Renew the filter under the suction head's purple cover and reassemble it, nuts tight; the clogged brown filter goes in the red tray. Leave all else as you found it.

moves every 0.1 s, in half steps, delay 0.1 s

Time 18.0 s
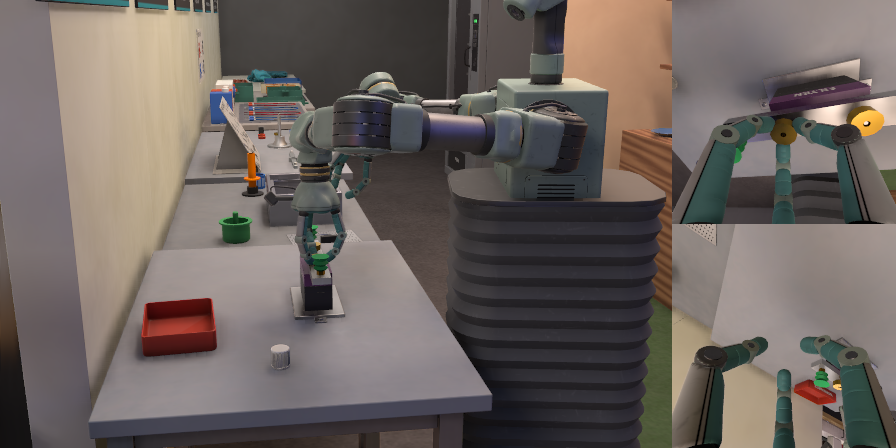C515 R500598682459591498522507403043t500470647i526515647m474515647e538562749 L489616608501599490451510587024t500519646i517490647m483489645e510542549

L504498498496370513500
L501498499496370513500e496536502
L501498499496368513500
L501498499498368514500t500487495i484510491
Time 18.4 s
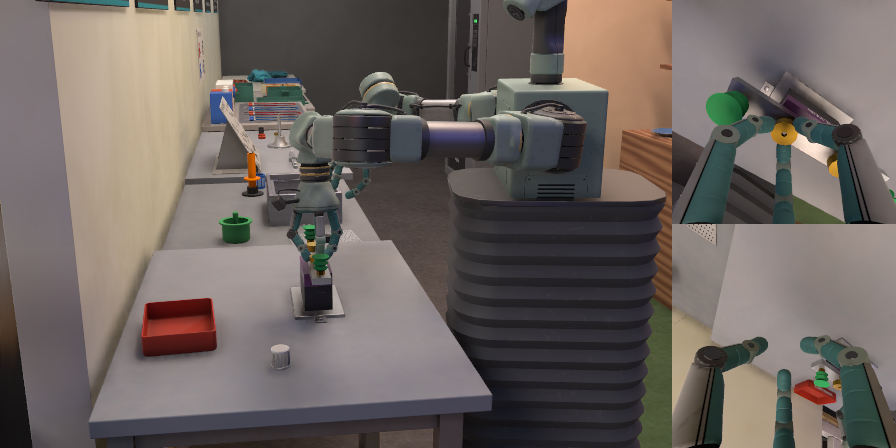C515 R500598682459591498522507403043t500470647i526515647m474515647e538562749 L489616608502599489403504525024t500520646i517490647m483490644e510547548

L501496499498368514500t501488495i486510492m507508496
L501496499498370514500
L501498499498370514500
L501498499498368514500t501487494i485511491m509508496
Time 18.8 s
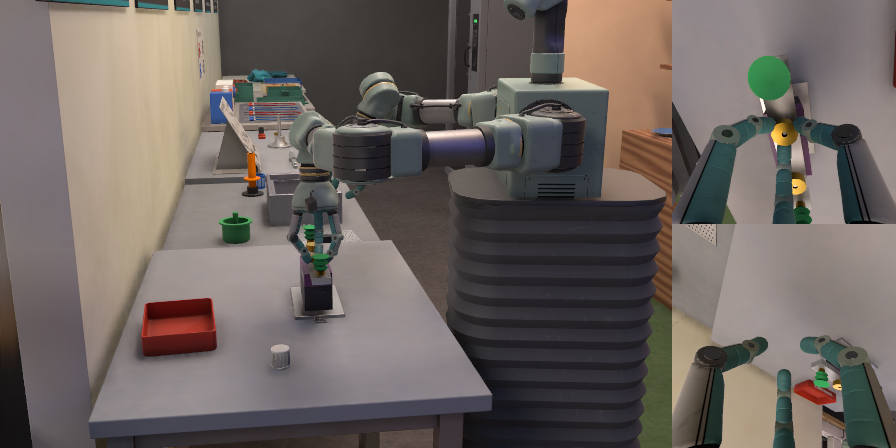C515 R500598682459591498522507403043t500470647i526515647m474515647e538562749 L489616608502599490421495439024t500520646i517490646m482490644e510555547

L501498499496368513500t501487494m508508496
L501496499496368513500t501485493i484513490m510510495
L501496499496370513500t501483492i482514488m512511494
L503498497498372514500t500487494i485511491m510508495
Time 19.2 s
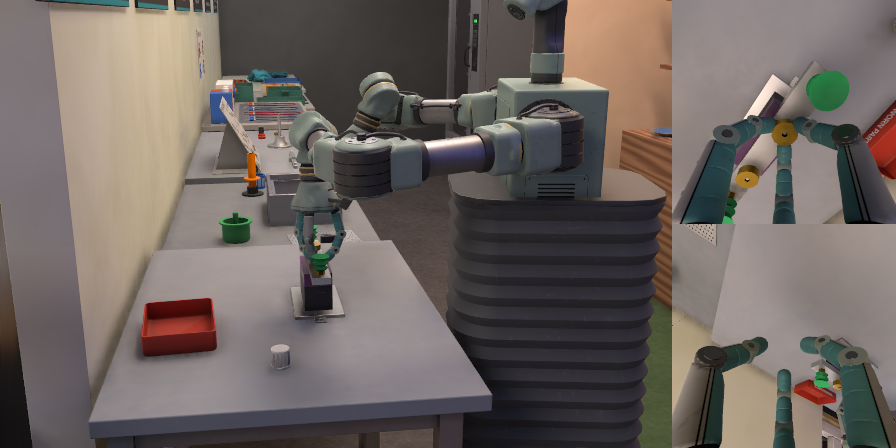C515 R500598682459591498522507403043t500470647i526515647m474515647e538562749 L489615609502599490489490401024t500520646i516490646m482490644e510561548

L503496497498392511500t500495498i495504498m504503499
L503496497498420509500t500501500i501499500m499499500
L503496497500472503500t500502500i502499500m498499500
L504496498500524497500t500503500i503498500m497499500
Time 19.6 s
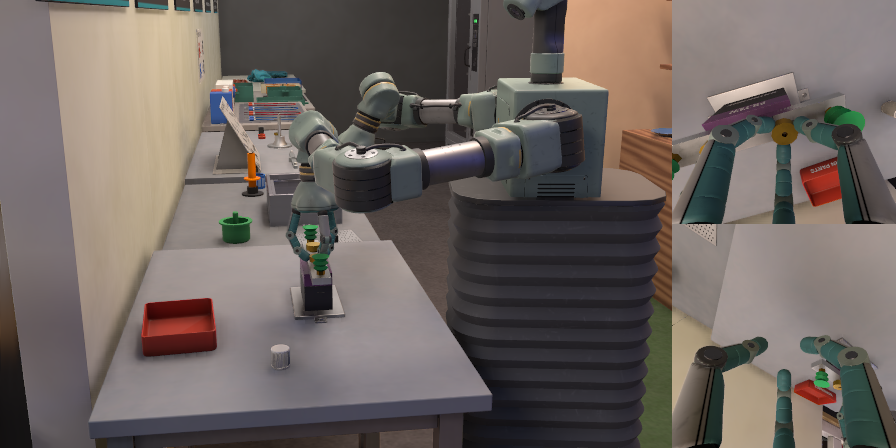C515 R500598682459591498522507403043t500470647i526515647m474515647e538562749 L489615608501599490540490409027t500522647i518489646m481488645e510564548

L503496500501578493500t500504500i503498500m496499500
L503494500499610489500t500505500i506497500m495498501
L501494501501628487500
L501492501502634486500i503499500m499499501
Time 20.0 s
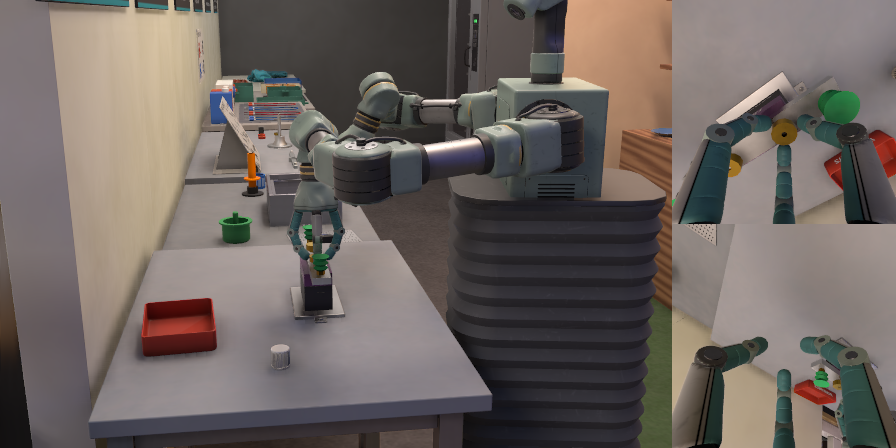C515 R500598682459591498522507403043t500470647i526515647m474515647e538562749 L489615608501599489484490402038t500527647i523486646m476487646e510559548

L501494501502634486500
L503496500502634486500m500500501e497474506
L503498500502634486500
L503498500502636486500
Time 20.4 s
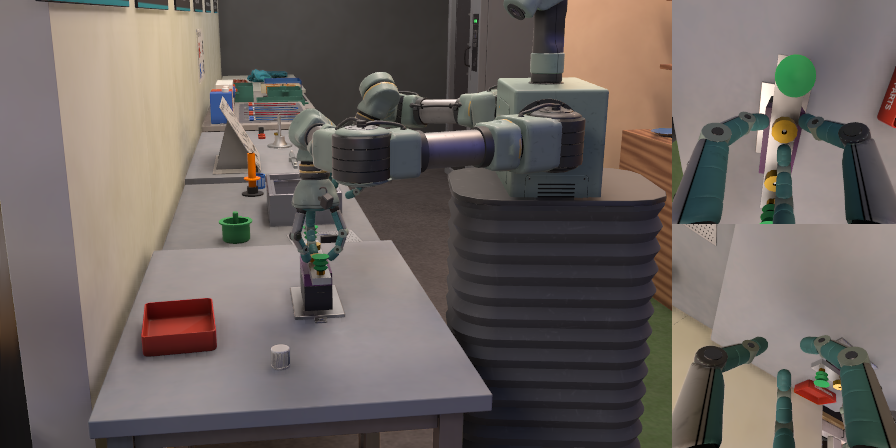C515 R500598682459591498522507403043t500470647i526515647m474515647e538562749 L489614609502599489423495437040t500528647i524486646m476486646e510554548

L503498500502636486500
L503496500502636486500
L503496500502634486500
L501496499501634487500
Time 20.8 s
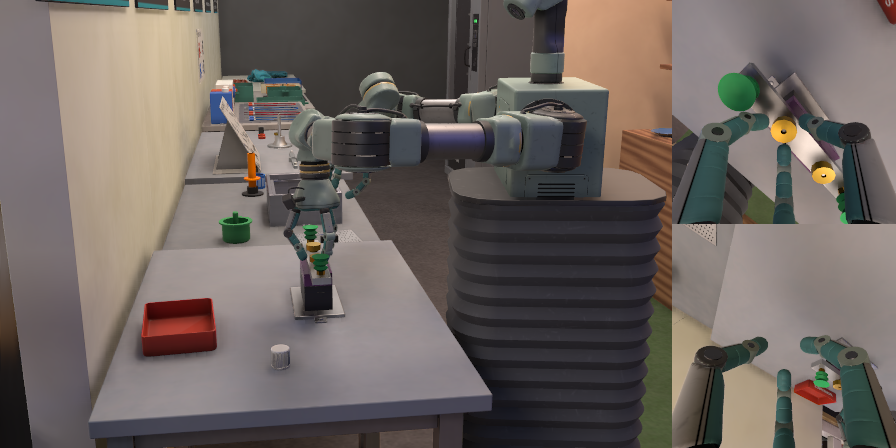C515 R500598682459591498522507403043t500470647i526515647m474515647e538562749 L489614609502599489403504525039t500528647i523486646m476486647e510547549

L501498499501634487500
L501498496502634486500i504500501
L503498497502636486500
L503496497502636486500
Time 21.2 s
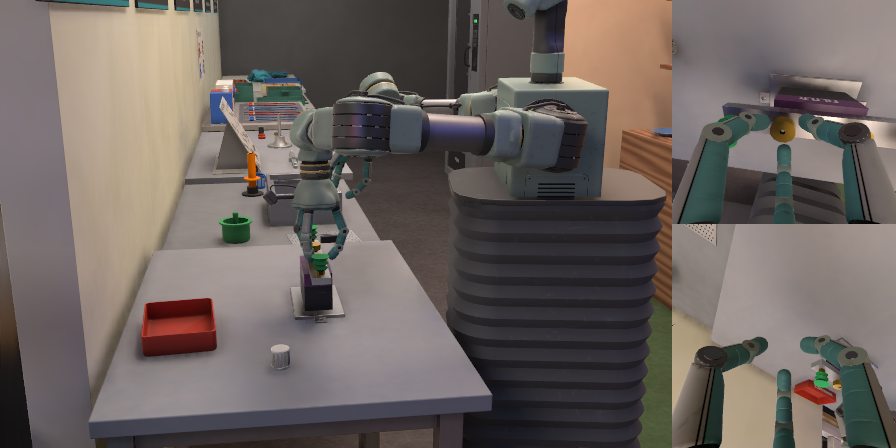C515 R500598682459591498522507403043t500470647i526515647m474515647e538562749 L489614609501599489453510588040t500528647i524486646m476486647e510542549

L503498500502636486500
L503498500502634486500
L503498500502634486500
L503498500502634486500
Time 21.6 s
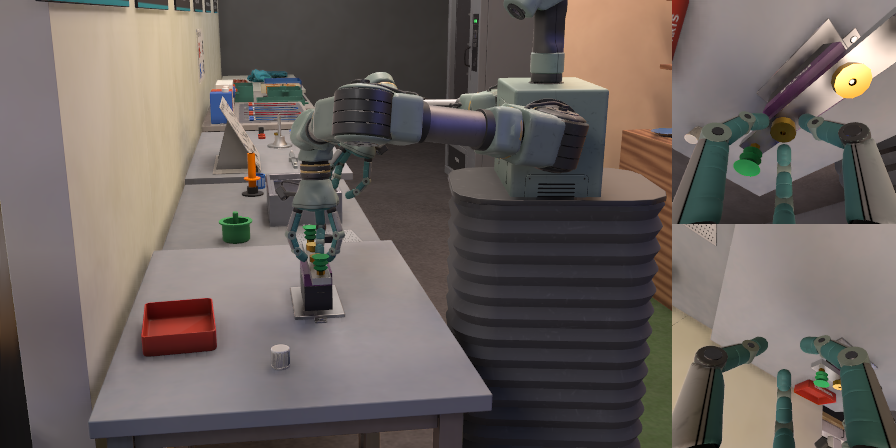C515 R500598682459591498522507403043t500470647i526515647m474515647e538562749 L489615609501599489524510597040t500528647i524486647m476486647e511538550

L501498499502634486500
L501500499502634486500
L503500497502636486500
L500502494502636486500t500496500i496502500m503499501
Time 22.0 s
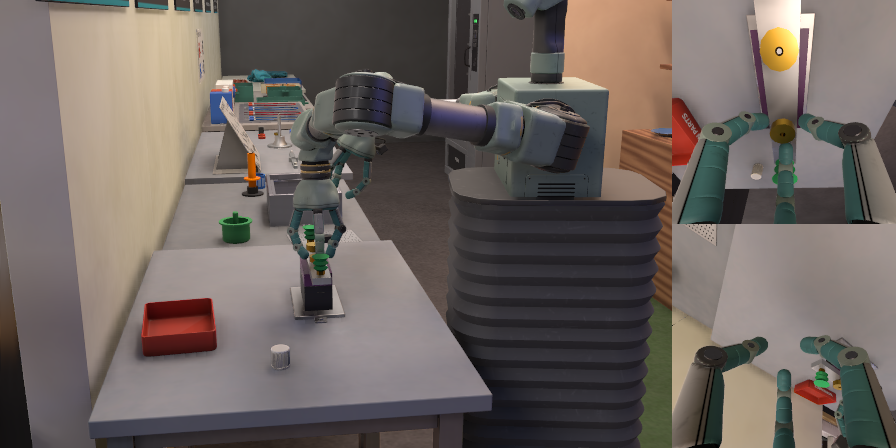C515 R500598682459591498522507403043t500470647i526515647m474515647e538562749 L489615609501599490588504548038t500528647i524486647m478489646e511535551

L501502496502636486500t500495500m504501500
L503502497501628487500t500495500i496502500m505502500
L504500498502590491500t500495500i496502500m505503500
Lt500495500i496502500m504502500
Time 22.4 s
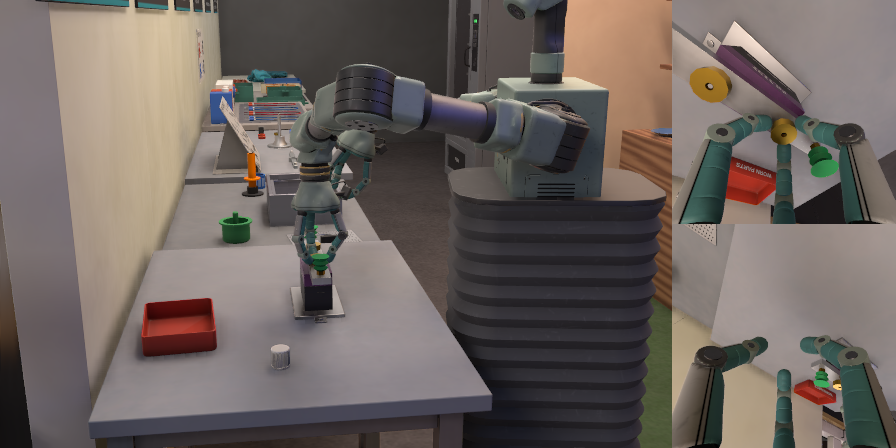C515 R500598682459591498522507403043t500470647i526515647m474515647e538562749 L489615608501599490594495465029t500522647i520488647m480489647e511531552

Lt500495500i496502500m500500499
L503498500500502500500t500497499i496502499m506502498
Lt500492496i489507494m514507493
L501498499499492501500t500488494i484510491m519510491
L503498500499454504500
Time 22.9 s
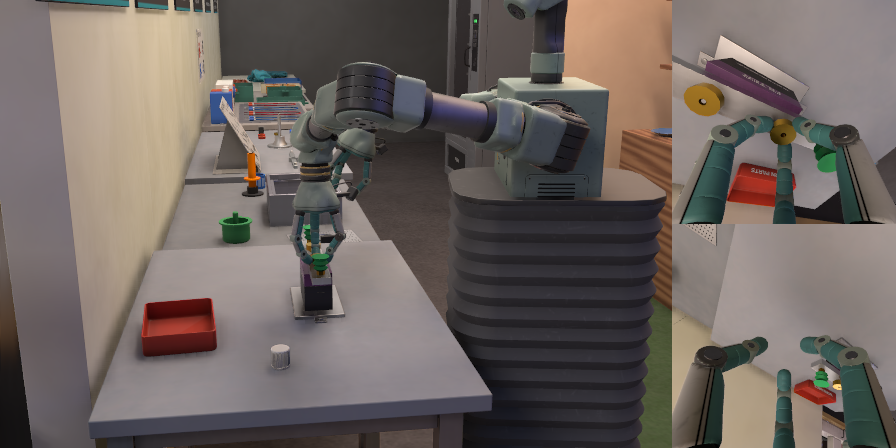C515 R500598682459591498522507403043t500470647i526515647m474515647e538562749 L489615608501600490591495460025t500519646i518489647m481490647e512531552

L503496500499410510500
L503496500499380513500
L503496500498368514500t500487494i483509491m518510490
L501496501498366514500t500489495i484508492m516509492
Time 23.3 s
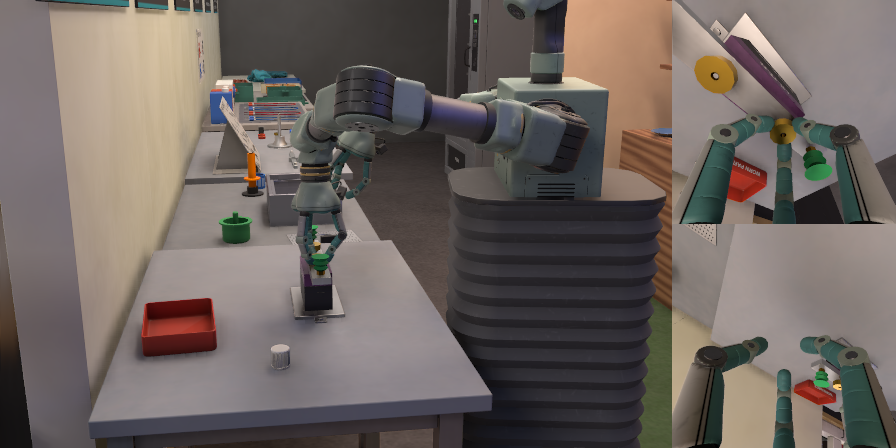C515 R500598682459591498522507403043t500470647i526515647m474515647e538562749 L489615608501599490599500512024t500519646i519490646m483490647e511533551

L501496501498364514500e496528496
L500496500499364516500
L501498499499364516500t500489495i483508491m516511491
L501496499499364516500t500487494i480509489m519512489
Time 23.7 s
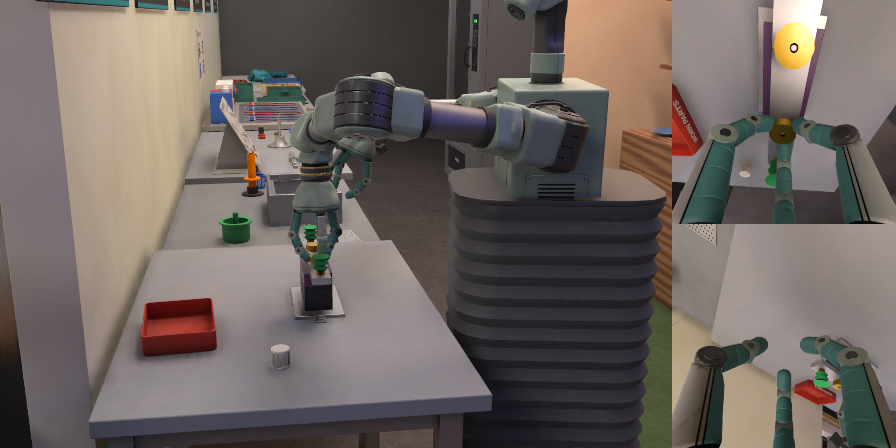C515 R500598682459591498522507403043t500470647i526515647m474515647e538562749 L489615608501599490558508581024t500518646i519490647m483490647e511538550

L501496499498364514500t500485493i478510488m521513488
L500496497498364514500i477511487m521513487
L500496497497366516500
L500496497497366516500i476511486
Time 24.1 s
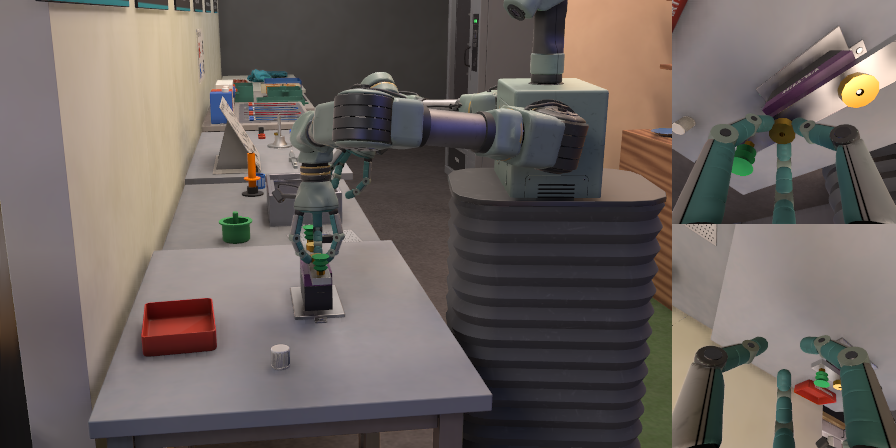C515 R500598682459591498522507403043t500470647i526515647m474515647e538562749 L489615609501599490489510599024t500518646i519490647m483490647e511541549

L501496496497364516500
L501498496498364514500
L501496496498364514500
L503496494496364513500
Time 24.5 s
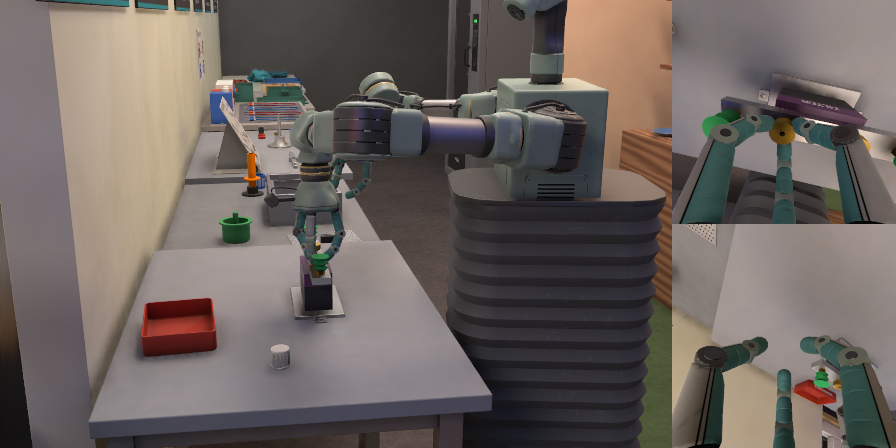C515 R500598682459591498522507403043t500470647i526515647m474515647e538562749 L489615609501599490414506550023t500518646i519490647m484491646e510547548

L504496496496364513500
L504498496496364513500t500485492i476510486m520511488
L504498496496364513500
L504496496496364513500e496540502
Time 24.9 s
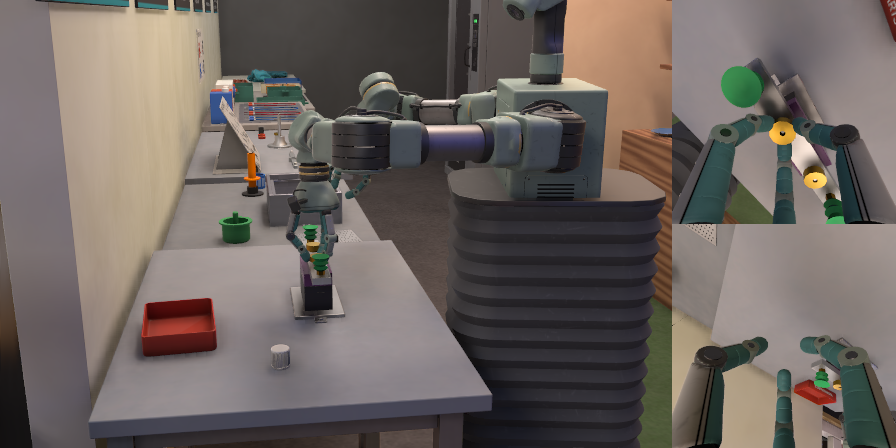C515 R500598682459591498522507403043t500470647i526515647m474515647e538562749 L488615609502600490405499470023t500519646i519490647m484491646e510552548

L506496497496364513500
L506496497496364513500
L506496497496366513500t500484492m519511490
L507496498498366514500
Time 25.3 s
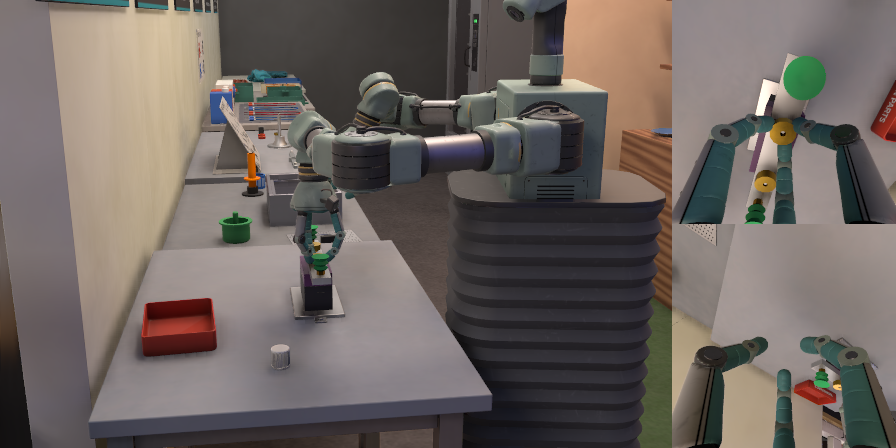C515 R500598682459591498522507403043t500470647i526515647m474515647e538562749 L488615608502600490449493414023t500519646i519490646m483491646e510557547

L507496498498370514500t500488495i482508491m515508493
L506496500498388511500t500496498i494503498m506503498
L506498500496416507500t500501500i501500501m500499500
L506496500499470501500t500502499i502499500m499499499
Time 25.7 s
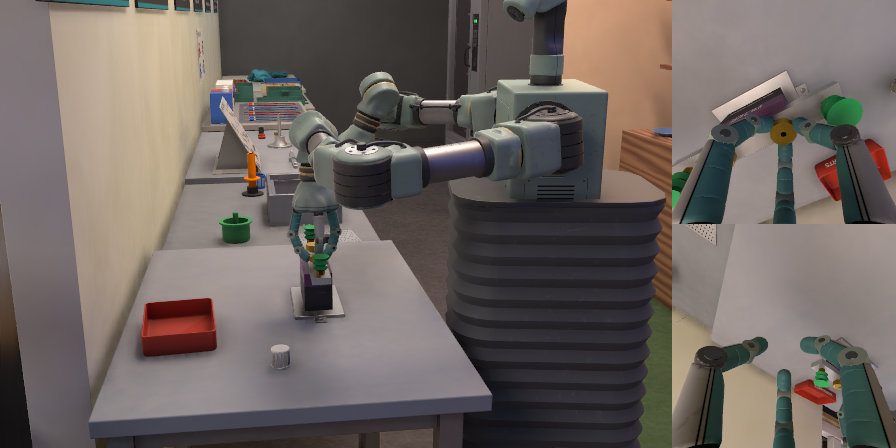C515 R500598682459591498522507403043t500470647i526515647m474515647e538562749 L488615608501600491531491405025t500520647i519490646m482491647e510564548

L504496501500524497500t500503500i503498500m499499499
L503494500501578493500t500503500i504498500m498499499
L501494501501610490500t500505500i504497500m497497500
L501494501501628487500i503498500m496496500
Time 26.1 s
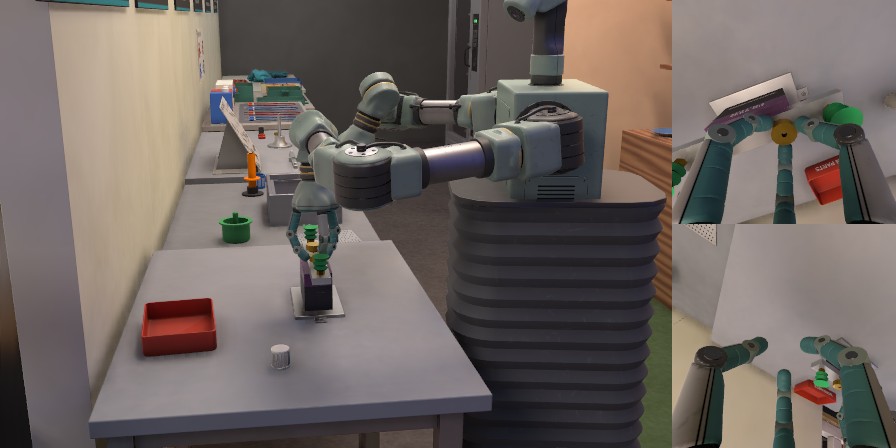C515 R500598682459591498522507403043t500470647i526515647m474515647e538562749 L489615608501599490514490401032t500524646i522488647m479489646e510561548

L501494501501634484500t500503500m497497501
L501494501501636484500
L503496500502634486500
L503496500502634486500t500501500
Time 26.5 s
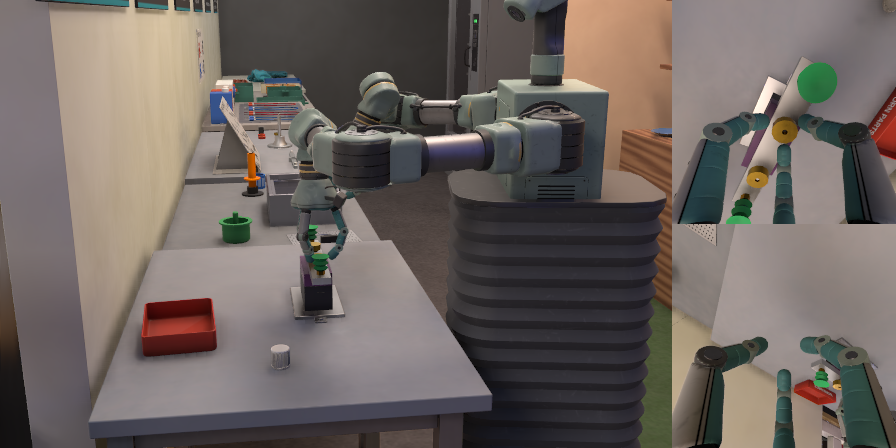C515 R500598682459591498522507403043t500470647i526515647m474515647e538562749 L489614609502599489445492417040t500527646i524486647m476486647e510555548

L503498497502634486500
L501498499502634486500
L501498499502634486500
L503496500502636486500
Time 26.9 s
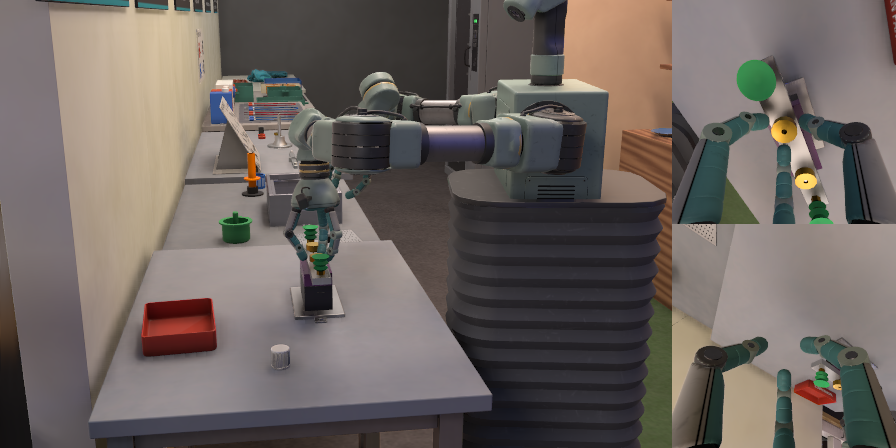C515 R500598682459591498522507403043t500470647i526515647m474515647e538562749 L489614609502599489400501494040t500528646i524486647m475486647e510548549

L503496500502636486500
L501496499502634486500
L501498496502634486500i504500501
L503498497504634487500
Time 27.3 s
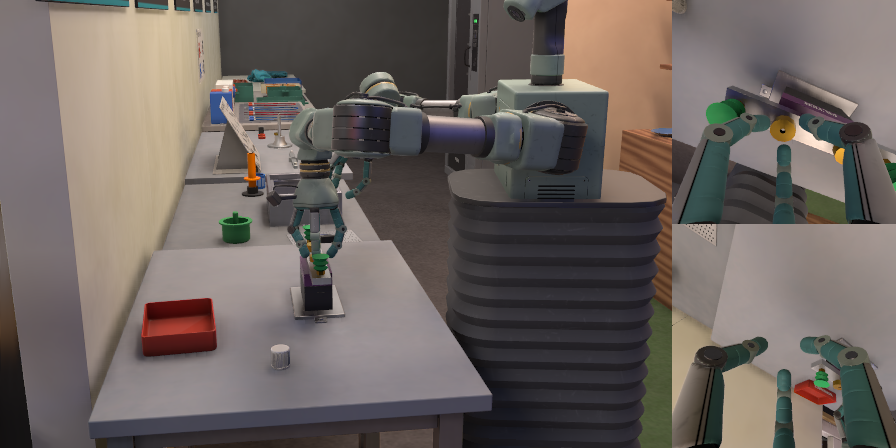C515 R500598682459591498522507403043t500470647i526515647m474515647e538562749 L489614609502599489428509569040t500528646i523486646m475486647e510542550

L503498500504636487500i501500500
L503498500502636486500
L503498500501636487500
L503498500502634486500
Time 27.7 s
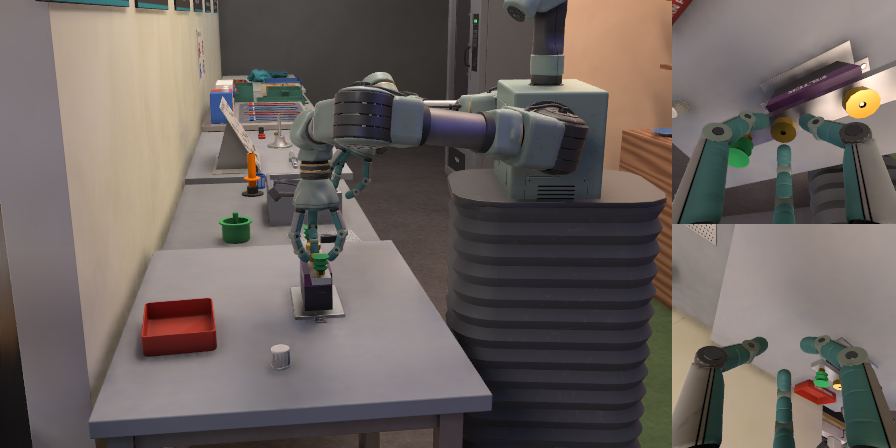C515 R500598682459591498522507403043t500470647i526515647m474515647e538562749 L489614609501599489503511599041t500528646i525486647m475486647e511538550

L503498500502634486500
L501498499502634486500
L503500497502636486500
L501500496501636487500
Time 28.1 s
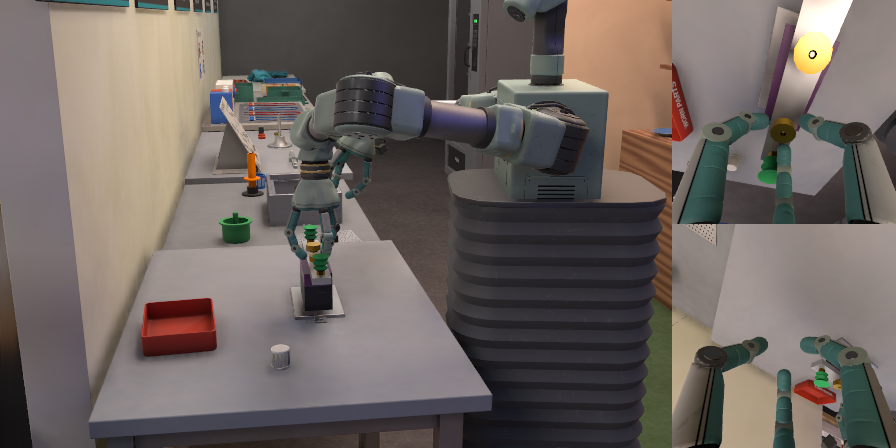C515 R500598682459591498522507403043t500470647i526515647m474515647e538562749 L489614609501599490576506565039t500528646i525486647m477489646e511534552

L503502494502636486500t500496500i496502500m503499500
L501502496502634486500m504502500
L503500497502626486500t500496500i495502500
L503500500501590490500t500496500i495502500m504502500
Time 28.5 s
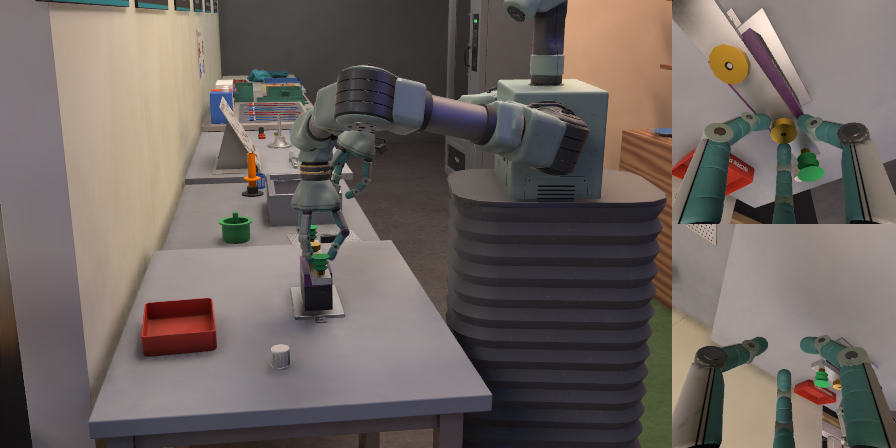C515 R500598682459591498522507403043t500470647i526515647m474515647e538562749 L489615608501599490600499498034t500525646i522488647m479488646e512532552

Lt500496500i496502500m504502500
L503498500500514500500t500496500i496503500m501500500
Lt500496501i500501500m500499500
Lt500498499i496503498m506502498
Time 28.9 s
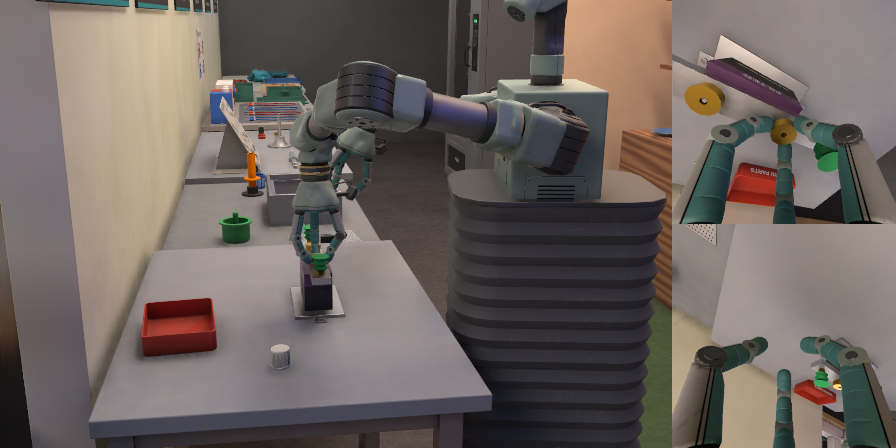C515 R500598682459591498522507403043t500470647i526515647m474515647e538562749 L489615608501599490591495460027t500521646i518489647m480490647e512531553

L501498499500492500500t500493496i488507494m514507494
L501498499499454504500t500489494i483510491m518510491
L503498500499410510500
L503496500499380513500m515508492
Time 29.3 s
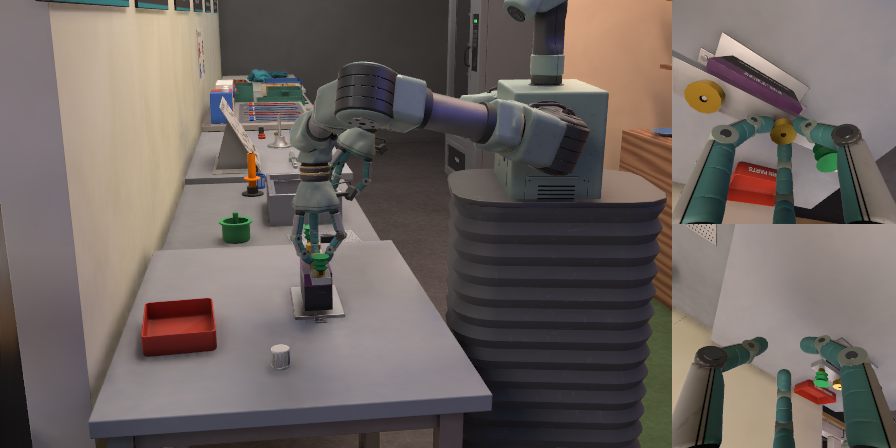C515 R500598682459591498522507403043t500470647i526515647m474515647e538562749 L489615608501599490594495467025t500520646i518490647m482491646e512531553

L503496500498368514500e494526492
L503496500498366514500
L503496500498364514500
L503498500499364516500
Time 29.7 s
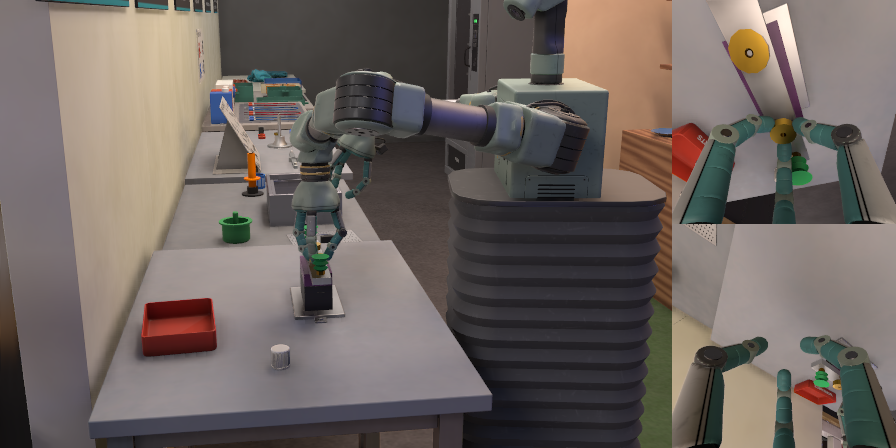C515 R500597682459591498522507403043t500470647i526515647m474515647e538562749 L489615608501599490591503542024t500519646i518490647m482490646e511535551

L501496499499364516500
L501496499498366514500
L501496499498366514500
L501496499497364516500t500489495i480509489m516510491
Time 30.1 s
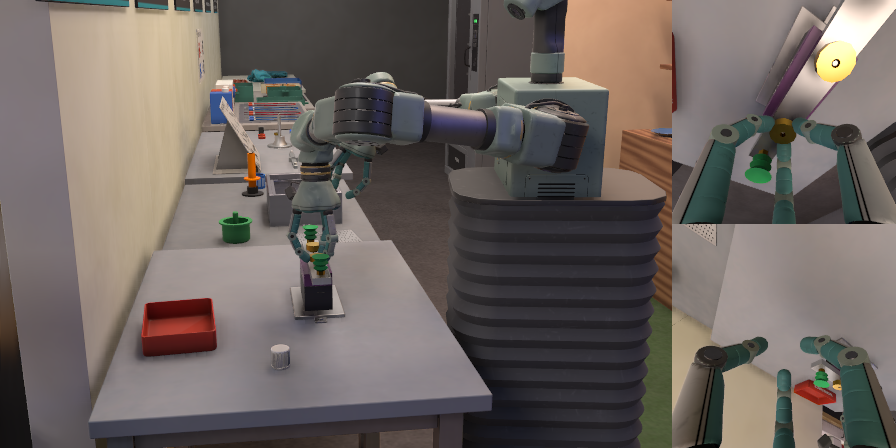C515 R500598682459591498522507403043t500470647i526515647m474515647e538562749 L489615608501599490521510597024t500519645i519490647m483490646e511540549

L501496499497364516500t500487494i478510487m518512489
L503496497498364514500t500485493i476511486m520513488
L503496497498364514500
L503496497498364514500m520512488
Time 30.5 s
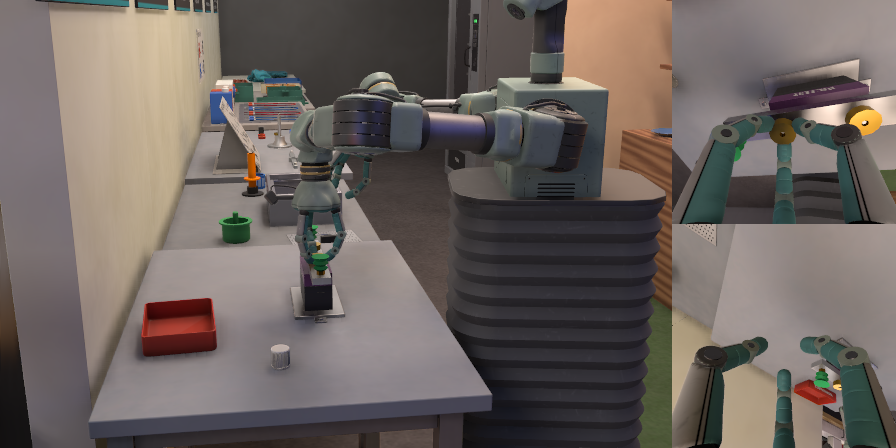C515 R500598682459591498522507403043t500470647i526515647m474515647e538562749 L489615609501599490441509581023t500519645i518490647m483491646e510544549

L503496497496364513500
L503496497496364513500
L504496496496366513500
L504496496497366516500
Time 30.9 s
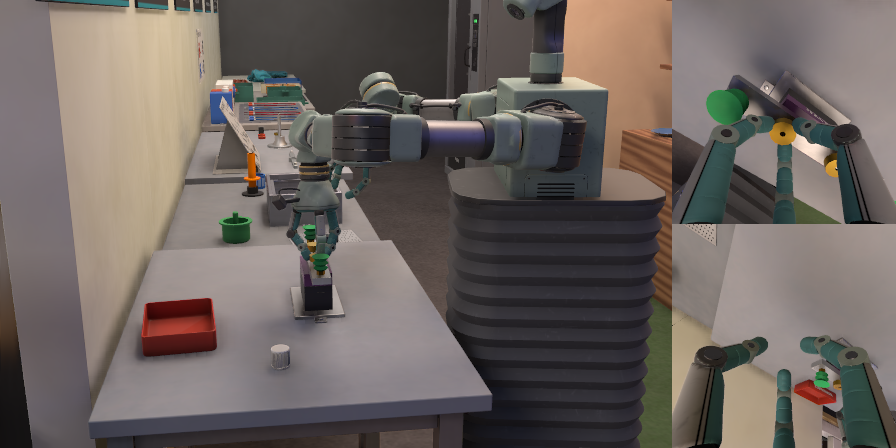C515 R500598682459591498522507403043t500470647i526515647m474515647e538562749 L488615609502599490401503511023t500519645i518490647m483491646e510549548

L504496496497364516500i476511486m520510490
L506496497498364514500
L504496498496364513500
L504496498498366511500
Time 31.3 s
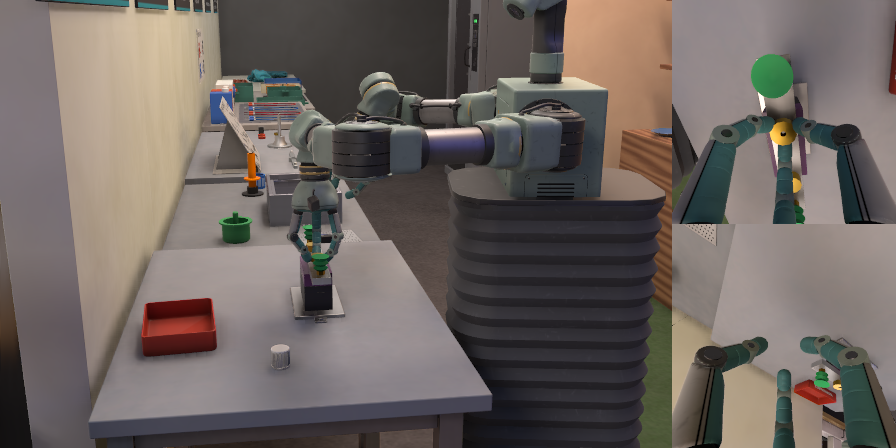C515 R500598682459591498522507403043t500470647i526515647m474515647e538562749 L488615608501600490425494434023t500519646i518490647m483492646e510554547

L504498498496366513500e500542503
L504498498498366514500
L506496500498368514500t500488494i482509490m515508492
L504496498498388511500t500496498i494503497m506503498
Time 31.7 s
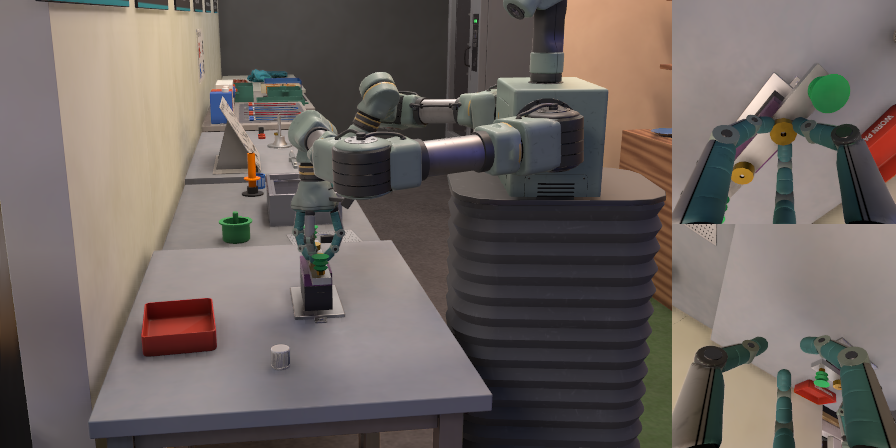C515 R500598682459591498522507403043t500470647i526515647m474515647e538562749 L488615608501600490487490401024t500519646i517490647m483491646e510560547

L504496498499416507500t500501500i501500500m500499500
L504496498499470501500t500502500i502499500m499499500
L504496501500522497500t500503500i502498500m498499500
L504496501500574492500t500504500i503498500m497499499
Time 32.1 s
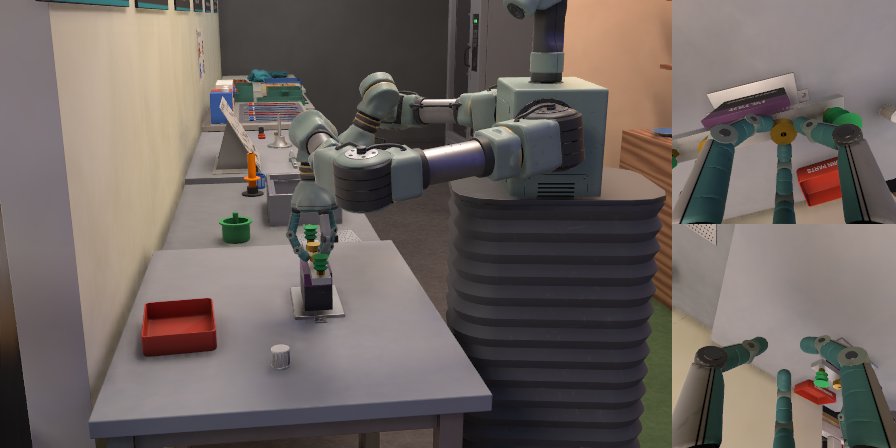C515 R500598682459591498522507403043t500470647i526515647m474515647e538562749 L489615608502600490540491409028t500521646i519489647m481490647e511564548

L501494501501604490500t500505500i505497500m496497500
L501494501501622487500i504498500m496496500
L501492501501626487500t500503500m498497500
L503494500501628487500m499499500
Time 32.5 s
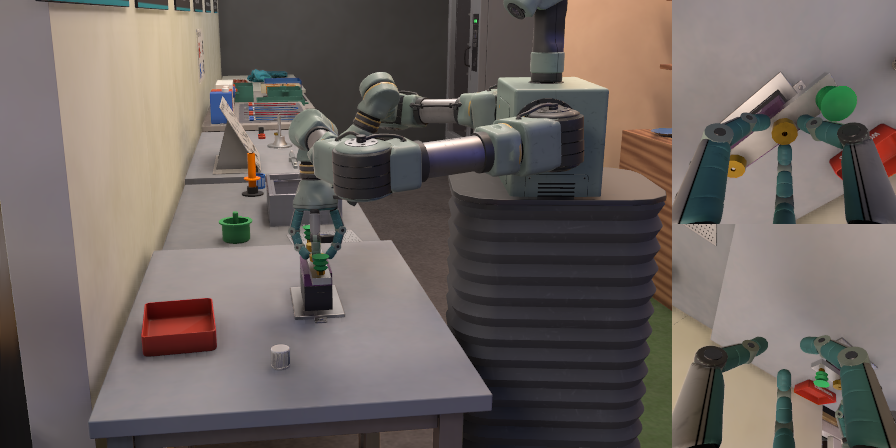C515 R500598682459591498522507403043t500470647i526515647m474515647e538562749 L489614608502599489477490403039t500527646i524486647m476487646e510557548

L503496500502628486500
L503498500502628486500
L501498499504628487500
L501498499502628489500
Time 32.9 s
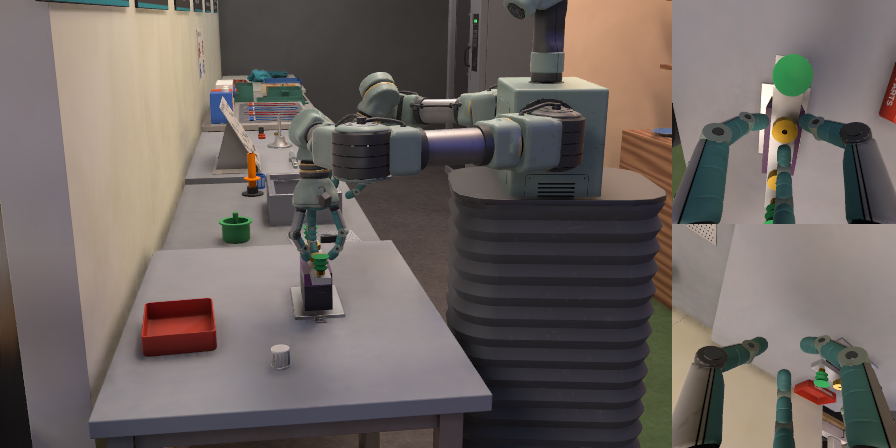C515 R500598682459591498522507403043t500470647i526515647m474515647e538562749 L489614609502599489415496448040t500528646i524486647m476486646e510551548

L501498499501628487500
L503496500501628487500
L503496500502626486500
L503496500502626486500
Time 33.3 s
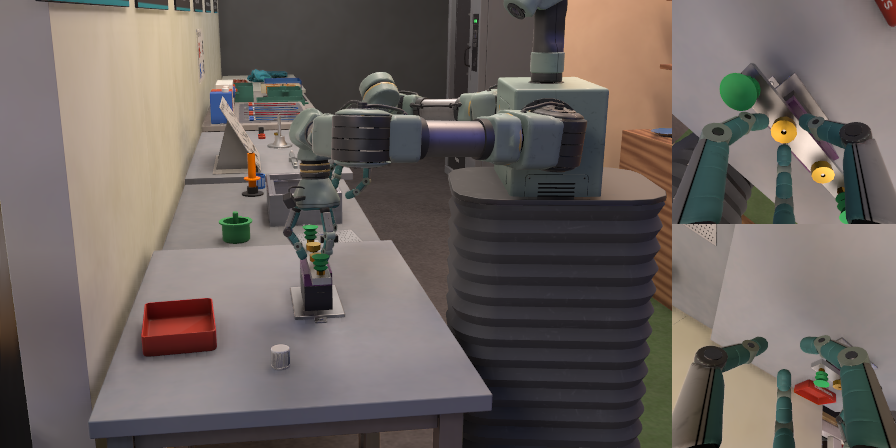C515 R500598682459591498522507403043t500470647i526515647m474515647e538562749 L489614609501599489403504523040t500528646i523486647m476486646e510545549

L501498499502628486500
L501500496502628486500e500486506
L501500496504628487500
L503502497502628489500
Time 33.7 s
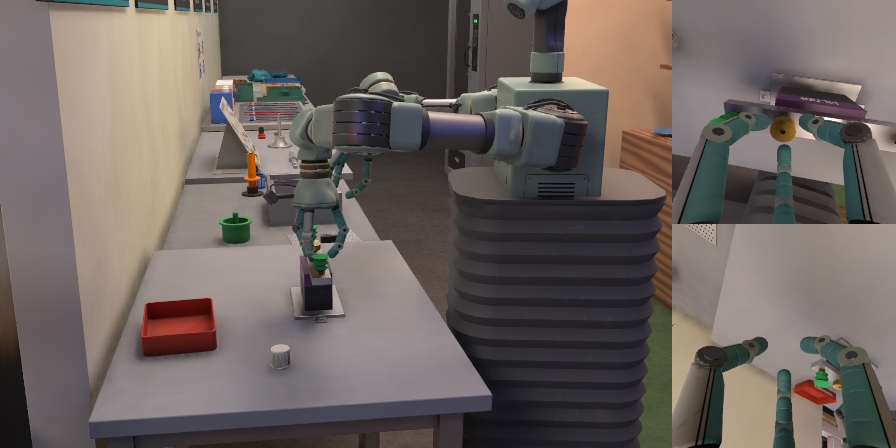C515 R500598682459591498522507403043t500470647i526515647m474515647e538562749 L489614609501599489440510579040t500528646i524486647m476486646e510542550

L503500497502628489500t500497500i497502500m503501500
L504500498501628487500t500496500i496503500m504502500
L503500500501622487500t500496500i496503500
L503500500501584490500t500496500i496502500m504502500
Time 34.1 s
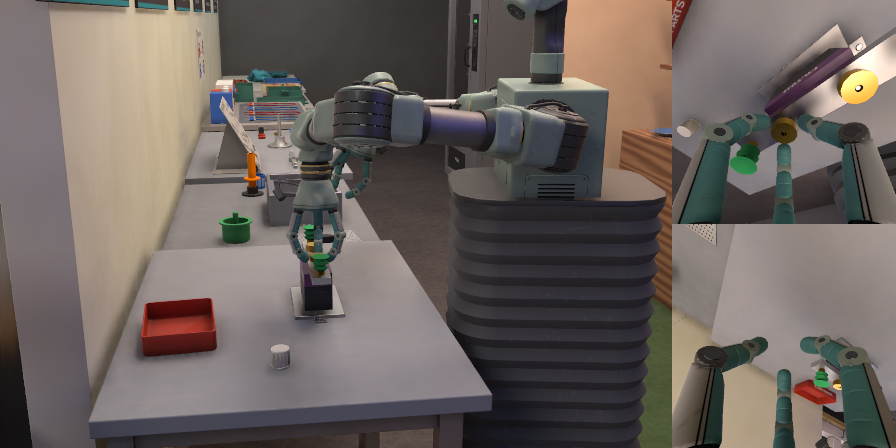C515 R500598682459591498522507403043t500470647i526515647m474515647e538562749 L489615608501599489523510597034t500525646i521488647m478487646e511538550

L501500499501542496500t500496500i496502500m504502500
Lt500496500i496502500m504502500
Lt500496500i500500499m499500500
L503498500500500500500t500497499i495503498m504502498
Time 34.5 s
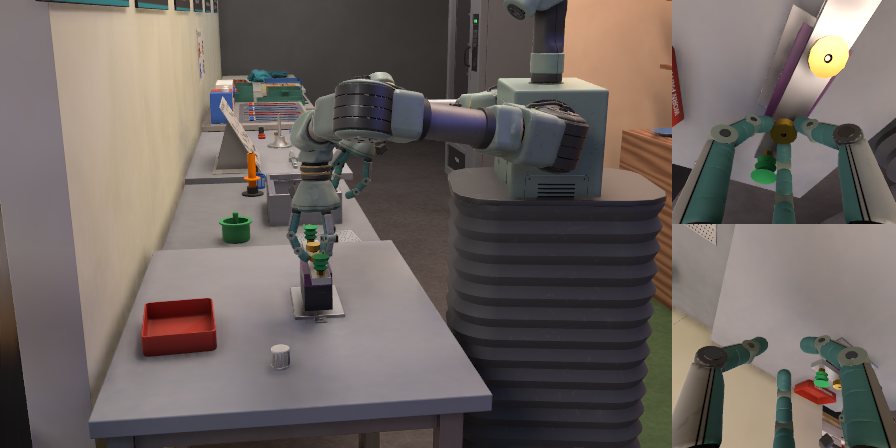C515 R500598682459591498522507403043t500470647i526515647m474515647e538562749 L489615608501599490549509587027t500521647i519489647m481489647e511537550

L503498500500494500500t500491496i487508494m513507494
L501498499499458504500t500485493i479512489m521511489
L501496499499416510500t500484492i478513487m521512488
L503496500499388513500
